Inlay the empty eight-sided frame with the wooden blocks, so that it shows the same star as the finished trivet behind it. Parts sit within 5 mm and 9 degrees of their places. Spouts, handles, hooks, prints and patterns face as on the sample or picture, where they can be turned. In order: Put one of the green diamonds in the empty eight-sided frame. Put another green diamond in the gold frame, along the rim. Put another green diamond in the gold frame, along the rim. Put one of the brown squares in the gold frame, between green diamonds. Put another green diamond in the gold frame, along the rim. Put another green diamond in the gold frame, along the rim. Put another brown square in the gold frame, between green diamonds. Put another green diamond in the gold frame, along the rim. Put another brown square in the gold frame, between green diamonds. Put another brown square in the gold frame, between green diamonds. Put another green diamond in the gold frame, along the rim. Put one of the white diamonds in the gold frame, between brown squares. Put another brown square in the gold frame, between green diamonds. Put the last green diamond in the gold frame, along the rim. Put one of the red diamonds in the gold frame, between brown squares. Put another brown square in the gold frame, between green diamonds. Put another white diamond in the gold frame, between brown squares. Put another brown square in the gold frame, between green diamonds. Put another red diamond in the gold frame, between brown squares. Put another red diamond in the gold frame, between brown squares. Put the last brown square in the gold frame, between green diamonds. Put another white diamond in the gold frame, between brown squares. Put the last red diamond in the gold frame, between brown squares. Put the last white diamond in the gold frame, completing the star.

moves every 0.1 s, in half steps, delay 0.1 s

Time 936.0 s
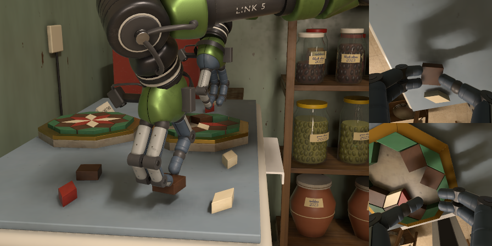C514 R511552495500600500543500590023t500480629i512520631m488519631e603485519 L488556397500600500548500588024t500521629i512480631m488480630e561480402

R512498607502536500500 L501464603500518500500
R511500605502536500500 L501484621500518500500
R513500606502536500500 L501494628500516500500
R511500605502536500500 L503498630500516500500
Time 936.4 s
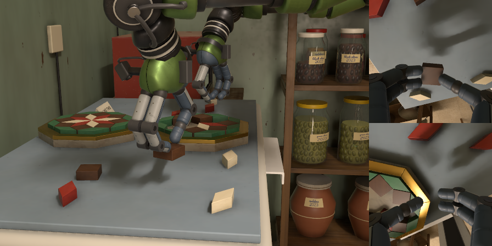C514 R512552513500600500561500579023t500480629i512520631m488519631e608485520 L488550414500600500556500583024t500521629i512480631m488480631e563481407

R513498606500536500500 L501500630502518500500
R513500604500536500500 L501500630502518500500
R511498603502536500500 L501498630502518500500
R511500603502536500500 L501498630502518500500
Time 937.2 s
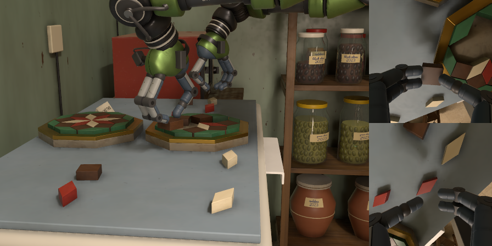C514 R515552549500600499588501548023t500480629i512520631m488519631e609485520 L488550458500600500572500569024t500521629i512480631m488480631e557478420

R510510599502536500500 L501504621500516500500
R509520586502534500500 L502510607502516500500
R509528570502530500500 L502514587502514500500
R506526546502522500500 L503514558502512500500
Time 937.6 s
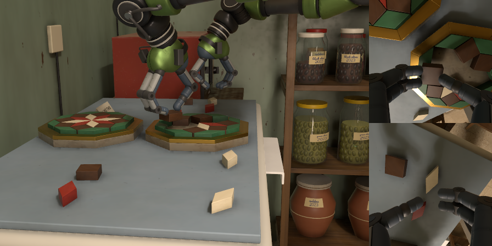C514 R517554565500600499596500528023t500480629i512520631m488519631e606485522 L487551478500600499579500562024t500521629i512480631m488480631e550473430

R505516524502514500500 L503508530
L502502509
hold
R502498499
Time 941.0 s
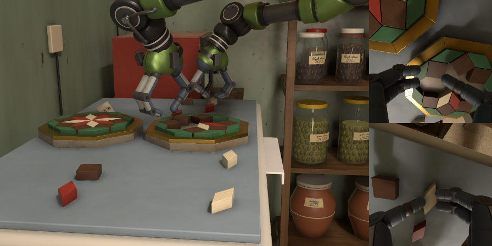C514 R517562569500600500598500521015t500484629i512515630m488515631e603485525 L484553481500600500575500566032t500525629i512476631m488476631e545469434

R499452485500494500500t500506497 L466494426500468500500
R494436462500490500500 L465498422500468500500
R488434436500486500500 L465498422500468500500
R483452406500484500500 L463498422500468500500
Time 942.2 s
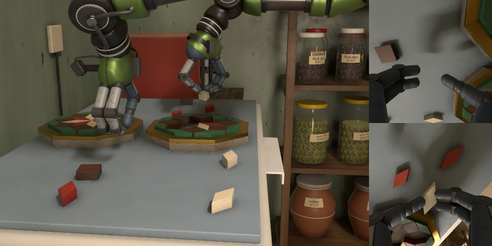C514 R508550525500600500590500543015t500483629i512515631m488515631e609485520 L465552443500600500528500596032t500525629i512476631m488476631e543471417

R475498369498482501500 L464498424500466502500
R476502373498482501500 L466506426500466502500
R478508380498484501500 L467514431500468500500
R482514399500486500500 L473524440500472500500
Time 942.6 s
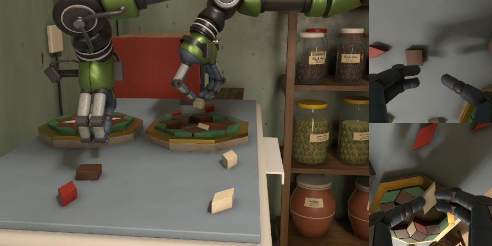C514 R503550503500600500586500552015t500483629i512515631m488515631e605485519 L459552430500600500508500600032t500525629i512476631m488476631e541470412

R487516423500488500500 L480528454500476500500
R492512453 L490522473500484502500
hold
R501500494498498501500 L500500498
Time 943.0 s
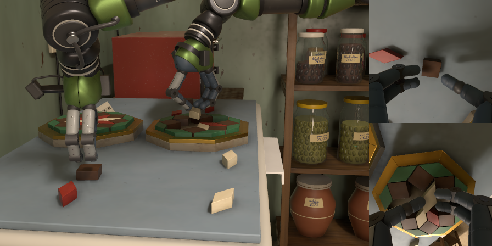C514 R501553490500600501582499557015t500483629i512515631m488515631e600485517 L455557423500600501495499600032t500525629i512476631m488476631e536466408

hold
hold
hold
hold
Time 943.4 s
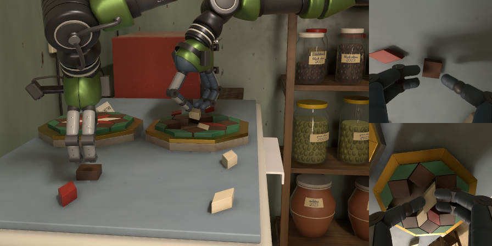C514 R501553490500600500582500558015t500483629i512515631m488515631e600485517 L455557423499600500495500600032t500525629i512476631m488476631e536466408

hold
R501500502 L503498503
hold
hold
hold
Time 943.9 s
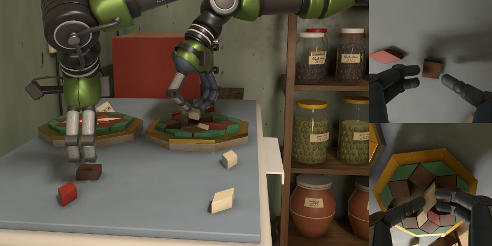C514 R501553490500600500582500558015t500483629i512515631m488515631e599485517 L455557423499600500495500600032t500525629i512476631m488476631e536466408

hold
R501500502500502500500 L502502500
R502500500500504498500 L502508500
R502504500 L502512500499500498500
R502508500 L504516501
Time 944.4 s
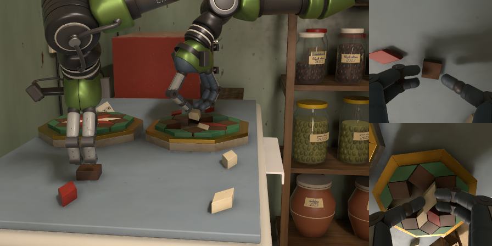C514 R501553490500600500582500557015t500483629i512515631m488515631e599485517 L455558423500600500495500600032t500525629i512476631m488476631e535466408

R502514500 L504516501
R501516502 L504516501
R501516506500498502500 L502510500
R500514510500496502500 L504508501
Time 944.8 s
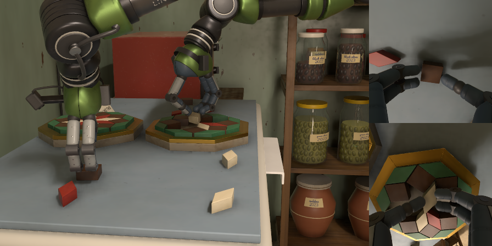C514 R501556490501600500583499556015t500483629i512515631m488515631e599485517 L455561423501600500495500600032t500525629i512476631m488476631e532463408

hold
hold
hold
hold
hold
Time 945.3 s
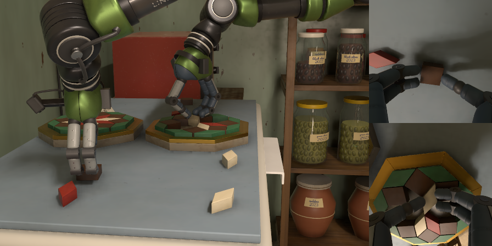C514 R500557491500600500582500558015t500483629i512515631m488515631e599485517 L455562423501600500495500600032t500525629i512476631m488476631e531462408

hold
L504496501
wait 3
Rt500505497i500497499m500497499 Lt500496501i500504500m500504500
R502496500t500502499i500499500m500499500 Li500505500m500505500
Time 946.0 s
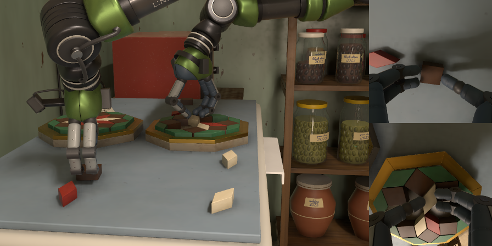C514 R500557491500600500582500558015t500483629i512515631m488515631e598485517 L455562423501600500495500600032t500525629i512476631m488476631e531462408

R502494500t500499500i500501500m500501500 Lt500495500i500505500m500505500
R503488503t500497500i500502500m500502500 Lt500500499i500505500m500500499
R504480509500504500500t500496500i500504499m500504499 Lt500499499i500501499m500501499
R506472518500510500500i500504500m500504500 Lt500497499i500502499m500503499
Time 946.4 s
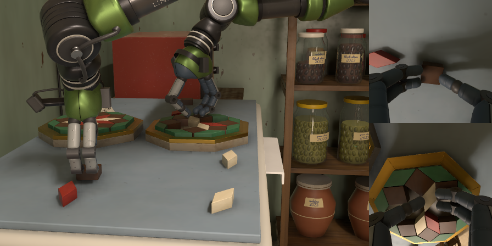C514 R501556491500600500582500558017t500482629i512516631m488516631e599485517 L455562423500600500495500600025t500522629i512480631m488479631e531462408

R510472537500518500500 L504496501t500495498i500503498m500504499
R516478555500524500500 L504490501t500494498i500504498
R520488572500526500500 L505470503m500504498
R522494583500526500500 L512450511500502500500i500505498
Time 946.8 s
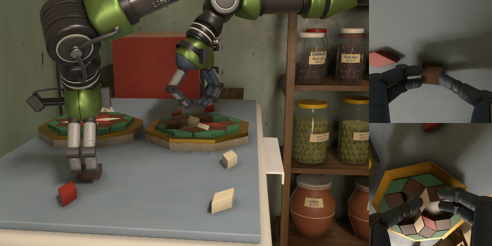C514 R502552498500600500587500549023t500480629i512519631m488519631e602485518 L455561423501600500495500600024t500521629i512480631m488480630e532463408

R522498589502526500500 L527436533500506500500
R522498589502528500500 L543436555500510500500
R522498589502528500500 L559454581500512500500
R522498589500528500500 L574474599500512500500
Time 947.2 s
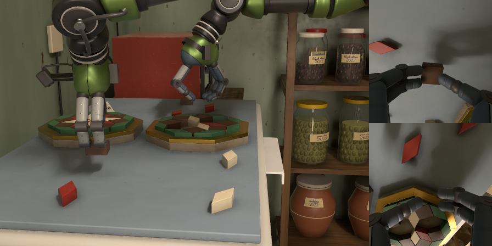C514 R505552512500600500594500534023t500480629i512519631m488519631e607485520 L459551429500600500498500600024t500521629i512480631m488480630e541470410

R522500591500526500500 L581492611500512500500
R524500590500526500500 L582498615502512500500
R522500589502528500500 L582500615502512500500
R523500587502528500500 L583500614502512500500
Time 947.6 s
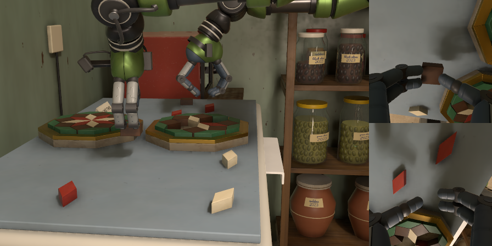C514 R509552528500600499598500519023t500480629i512519631m488519631e611485519 L472550447500600500506500600024t500521629i512480631m488480630e554477416

R521506585502528499500 L580504609500512500500
R522514581502526499500 L577508604500512500500
R519524568502524500500 L564512587502510500500
R515530553502520500500 L548516567502508500500
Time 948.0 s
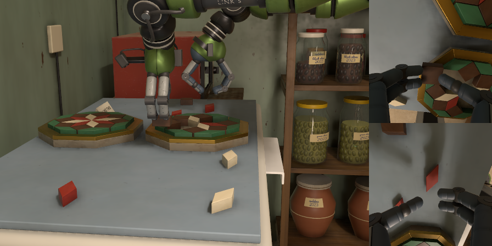C514 R512553542500600500600500503023t500480629i512519631m488519631e612485519 L485551466500600499512501599024t500521629i512480631m488480630e563480420

R509522531500514500500 L530512540
R505512513
hold
hold
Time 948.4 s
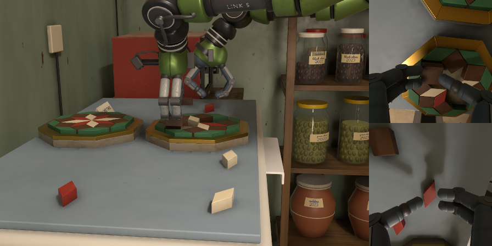C514 R514557548500600500600500496023t500480629i512519631m488519631e612485519 L490553473500600500515500599024t500521629i512480631m488480630e566481422

hold
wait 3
R503498497 L500500498
hold
hold
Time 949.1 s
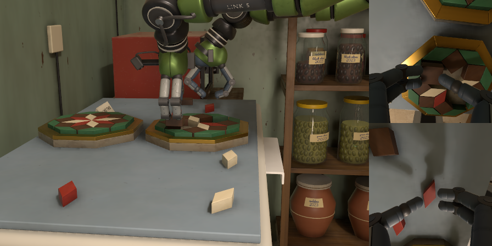C514 R514557548500600500600500495023t500480629i512519631m488519631e612485519 L490553473500600500515500599024t500521629i512480631m488480630e566481422

hold
hold
R500504498 L500500498
R500510498
R500514498502500500500 L500504498
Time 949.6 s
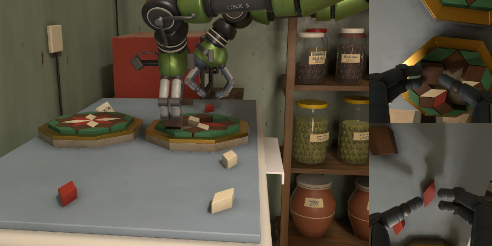C514 R514557547500600500600500495023t500480629i512519631m488519631e612485519 L490553473500600500515500599024t500521629i512480631m488480630e566481422

R500518498 L502508499
R500518498 L502514499
R502516499 L502516499
R502512499500500502500 L501516496
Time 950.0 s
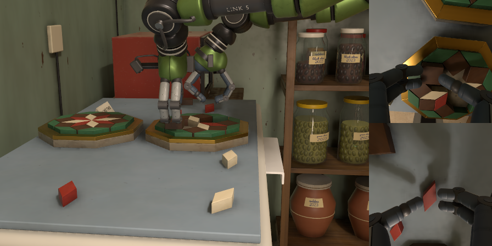C514 R514560547500600501600500495023t500480629i512519631m488519631e611485519 L490555472500600500515500599024t500521629i512480631m488480630e566481422

R502508500 L499514496
R502506500
hold
hold
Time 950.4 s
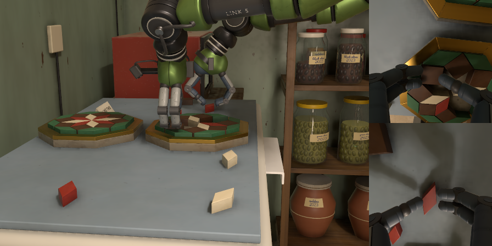C514 R514562547500600500600500495023t500480629i512519631m488519631e611485519 L490557472500600500515500599024t500521629i512480631m488480630e565480422

R500498498 L500500498
hold
hold
hold
Rt500504501i500496500m500495500 Lt500495498i500503499m500502500
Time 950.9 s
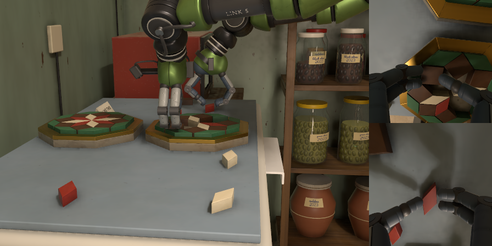C514 R514562547500600500600500495023t500480629i512519631m488519631e611485519 L490557472500600500515500599024t500521629i512480631m488480630e565480422

Ri500495500 L502496499t500498499i500501500m500501500
Rt500505501i500495500m500494500 L502492499t500501500i500499500m500499500
Rt500501500i500498500m500499500 L501488496t500503500i500498500m500498500
Rt500502499i500499499m500498499 L498480491500494500500t500504500i500496500m500496500
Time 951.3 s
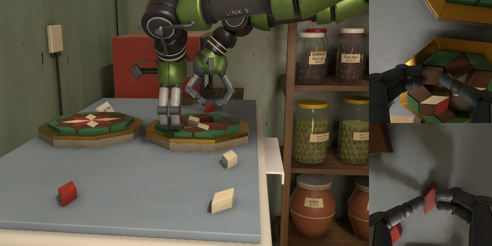C514 R513562547499600500600501495016t500483630i512516631m488516631e611485519 L490557472500600500515500599024t500521629i512480631m488480630e565480422

Rt500503497i500498498m500497498 L493472484500486500500i500496500
R502498499 L486474470500476500500
R502492499500498500500t500505497i500496498m500495497 L478480454500470500500
R501472496500494500500t500506498m500495498 L471488440500464500500
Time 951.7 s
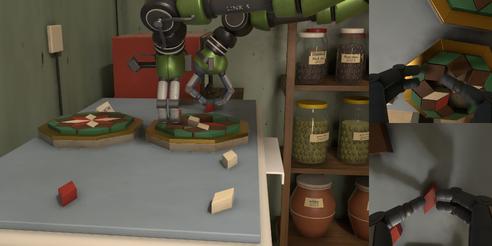C514 R513562547500600500600500495015t500484629i512516630m488515631e611485519 L488553470500600500509500600032t500525629i512476631m488476630e566481421

R500452492500486500500 L465494430500464500500
R495436478500474500500 L464498426500462500500
R490436463500462500500 L462498424500462500500
R484454443500454500500 L462498424500462500500
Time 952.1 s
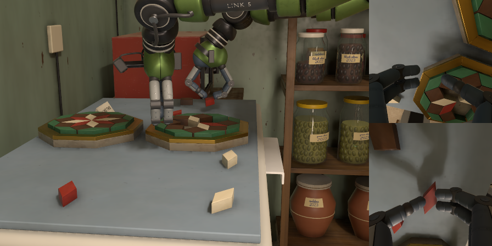C514 R513556546500600500600500502015t500484630i512515630m488515631e612485519 L483552459500600500488500599032t500525629i512476631m488476630e567482418

R479474431500450500500 L462498424500464500500
R477492423500450498500 L462500424498464500500
R475496420500450500500 L462500425498464500500
R477500421500452500500 L462500425498462500500
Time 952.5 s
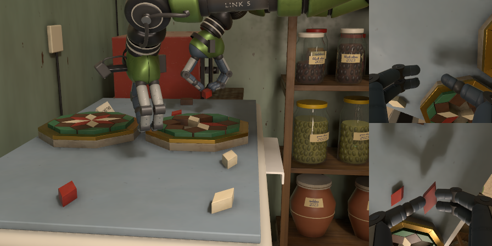C514 R510550535500600501595500530015t500484630i512515630m488515631e610486520 L476552446500600501467500594032t500525629i512476631m488476630e566481415

R477500421498452500500 L462498425500462502500
R477498421498452500500 L464498424500462502500
R477498421498450500500 L462498424500464502500
R477498421498450500500 L462498425498464500500
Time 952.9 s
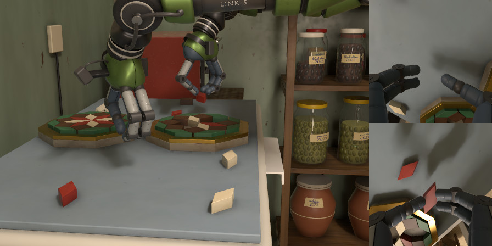C514 R505550522500600501583500555015t500484630i512515630m488515631e606485520 L469552434500600500447500585032t500525629i512476631m488476630e564481413

R477498421498450500500 L464498426498464500500
R477498421498452500500 L462498425498462500500
R477500423500452500500 L462498424500462502500
R477500421500452500500 L464498426500462502500
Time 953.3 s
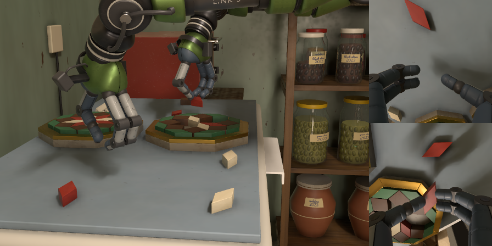C514 R501550509500600501564499577015t500484630i512515630m488515631e599485520 L463552421501600500430501571032t500525629i512476631m488476630e560479410

R479500423500450500500 L464498426500464502500
R479502423498450500500 L465506428498464500500
R479506430498452500500 L466514433498464500500
R483512441498456500500 L472524444498466500500
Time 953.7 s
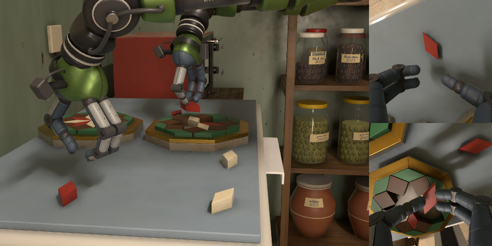C514 R497550495500600501539499592015t500484630i512515630m488515631e590483518 L456552408500600500416500554032t500525629i512476631m488476630e555477407

R488516454498462500500 L479528456500472502500
R494512474 L489520475500482502500
R499506487498488500500 L496508489500490502500
hold
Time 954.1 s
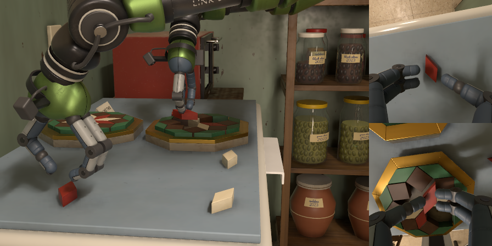C514 R494553487500600500517499599015t500484630i512515630m488515631e582481516 L452557400501600500408501539032t500525629i512476631m488476630e550475404

hold
hold
hold
Rt500506496i500496499
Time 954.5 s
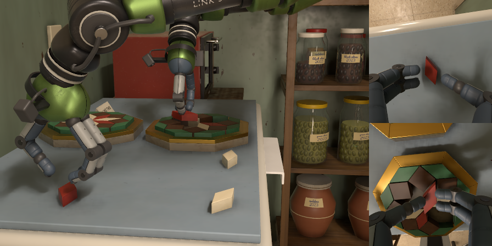C514 R494553486500600500515500599015t500484630i512515630m488515631e581481516 L451557400500600500407500537032t500525629i512476631m488476630e550475404

hold
R501498504 L501498502
hold
hold
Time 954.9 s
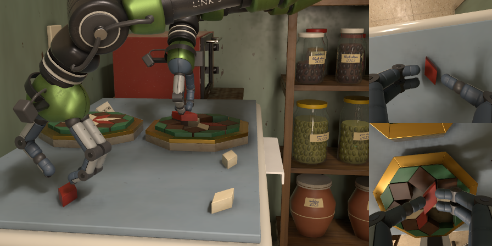C514 R494553486501600500516500599015t500484629i512516631m488516631e581481516 L451557400500600500407500537032t500525629i512476631m488476630e550475404

hold
hold
R504500501501500502500 L502504500i500501499
L502508500t500497499i500503499m500502500
R506504501 L504514501t500497500i500504500m500503500
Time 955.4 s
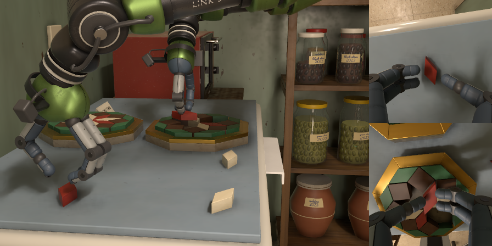C514 R494553487500600500516500599015t500484629i512516631m488516631e581481516 L451557400500600500407500537032t500525629i512476631m488476630e549475405

R504508501 L504516501t500499500i500501500m500501500
R504514501 L504516501t500497499i500502499m500503499
R502516500 L501514502t500499500i500501500m500501500
R500516502 L501510502t500497499i500502499m500502499
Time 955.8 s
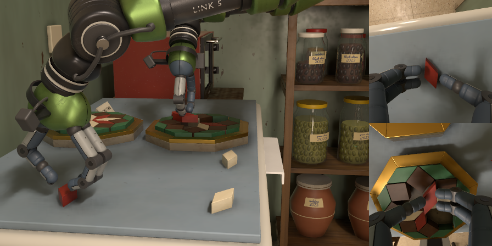C514 R495555487500600501516499599015t500484629i512516631m488516631e582481516 L452560400500600500407500537027t500523629i512478630m488478630e548474404

R499514504 L501508502t500499501i500502501m500502501
R499508506 L502504500t500499500i500501500m500501500
R501504504 Lt500500501i500501501m500501501
hold
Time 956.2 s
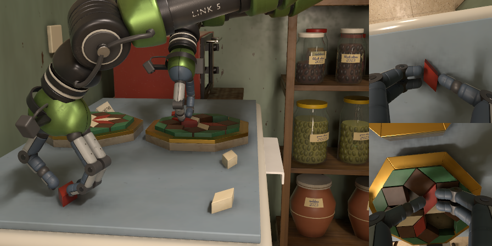C514 R494557487500600501516499599015t500484629i512516631m488516631e581481516 L451562400500600500407500537023t500521629i512480630m488480630e547474404

hold
hold
R502498500t500504498i500497499m500495498 Lt500496500i500504500m500504500
R502496500t500501499i500499499m500498499 Lt500495500i500505500m500505500
R502492500t500499500i500501500m500501500 Lt500495500i500505500m500505500
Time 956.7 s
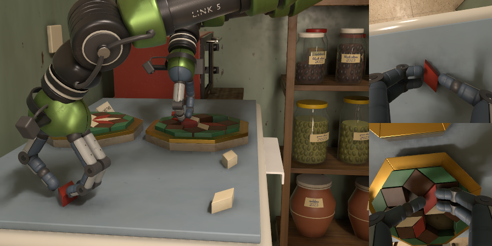C514 R494557487499600501516499599015t500484629i512516631m488516631e581481516 L451562400500600500407500537022t500520629i512481631m488481631e547474404

R503488503t500498500i500502500m500503500 Lt500501500i500500499m500505500
R504480509t500496500i500504500m500504500 Lt500499499i500501499m500501499
R503472521m500504500 Lt500497498i500502498m500502498
R504472544500498500500 L501496502
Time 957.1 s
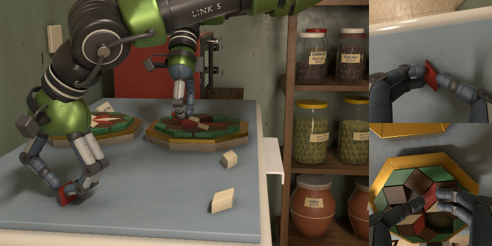C514 R494556487499600501516499599018t500482629i512517631m488518631e581481516 L451562400500600500407500537016t500518629i512484630m488485631e547474404

R503478566 L503490503i500503499m500502498
R506486588500496500500 L505472505500502500500t500496499m500503499
R508494598m500500499 L511450513500506500500t500496498
R509496605500496500500 L523434534500512502500t500495498i500504499m500504499
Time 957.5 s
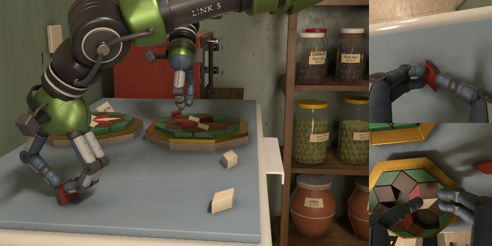C514 R494552497499600500514500599023t500480629i512519631m488520631e583482518 L452561400500600500407500538015t500517629i512485630m488485630e548474404

R508498607 L539434560500518502500
R508498607500496500500 L558452587500522500500
R508500607 L570474606500524500500
R506500606 L575492620500524500500
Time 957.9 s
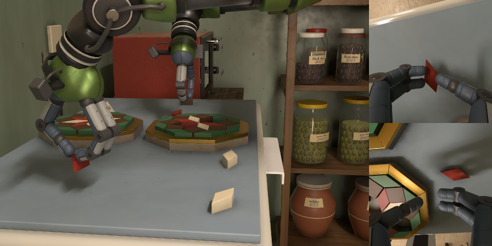C514 R496552514499600500512500599023t500480629i512520631m488520630e583482523 L457551408499600500411500546014t500516629i512485631m488485631e558479408

R506500608502496499500 L578498623500524500500
R506498606 L578500623500524500500
R506498606500496500500 L580500623500524498500
R509498605500496500500 L578500623502524499500
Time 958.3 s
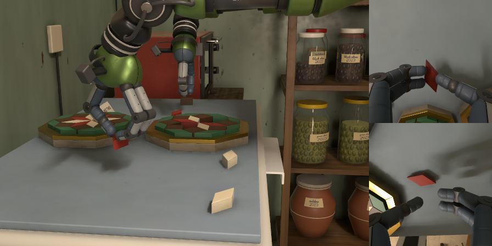C514 R496552533500600500510500599023t500480629i512520631m488520630e581480528 L469550429499600499418500558014t500517629i512485631m488485631e570483412

R508498607 L578500623502524499500
R509498605 L578500623502524500500
R507500604502496500500 L578500623500524500500
R507506602 L577504618500522500500
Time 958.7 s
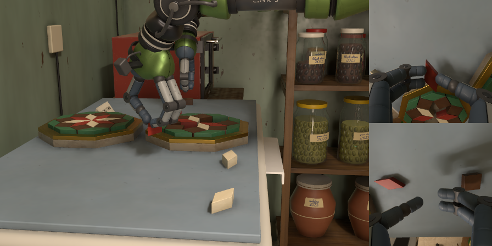C514 R497552550500600500509500600023t500480629i512520631m488520630e577478534 L482550450500600500427500569014t500517629i512485631m488485631e578484415

R507514596500496500500 L571508611502522500500
R506522581 L561514592502522500500
R504528561500498498500 L547516570502518499500
R504520534 L529512542502512499500
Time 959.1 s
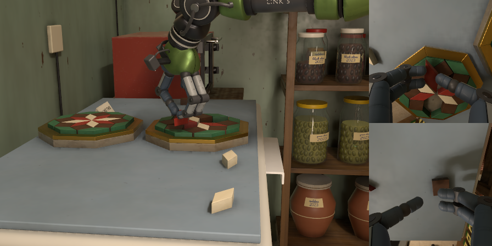C514 R498554567499600499507501600023t500480629i512520631m488520630e571474543 L494551469499600499437500578014t500517629i512485631m488485631e582485416

R503510515 L514506520
hold
hold
hold
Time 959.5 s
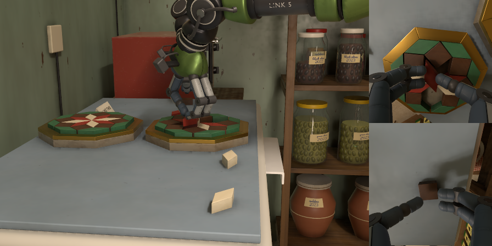C514 R498557572500600500506500600023t500480629i512520631m488520630e568472546 L498553475500600500441500581014t500517629i512485631m488485631e582485417

hold
hold
R501498496 L501500496
hold
hold
